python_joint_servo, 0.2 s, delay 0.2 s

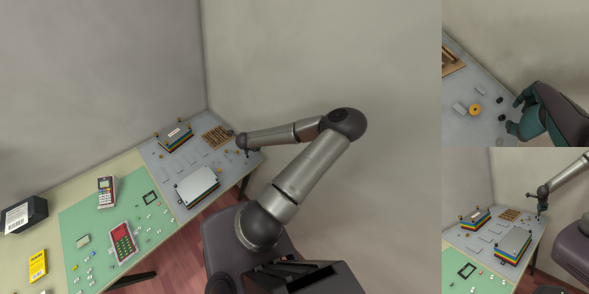R joints 63 60 58 121 65 -65 -55, 461 -179 917, -1 0 -100, 51 -86 -1, 16, tips 15 25 124, 15 69 125, 7 43 74, -10 40 66, -22 40 59. Torso joints 761. Base. Camera 13 131 1639, 58 -17 -80, -28 -96 0
arm.servo_j([1.102, 1.041, 1.014, 2.108, 1.142, -1.139, -0.961])
arm.gripper.move(0.016)
arm.move_thumb(0.015, 0.025, 0.124)
arm.move_index(0.015, 0.069, 0.125)
arm.move_middle(0.007, 0.043, 0.074)
arm.move_ring(-0.010, 0.040, 0.066)
arm.move_little(-0.022, 0.040, 0.059)
torso.move(0.761)
base.move(0.000, 0.000, 0.000)

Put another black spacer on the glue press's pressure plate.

arm.servo_j([1.062, 1.110, 0.949, 2.095, 1.053, -1.147, -0.891])
arm.move_thumb(0.015, 0.024, 0.124)
arm.move_middle(0.006, 0.044, 0.074)
arm.move_ring(-0.010, 0.041, 0.066)
arm.move_little(-0.021, 0.040, 0.059)
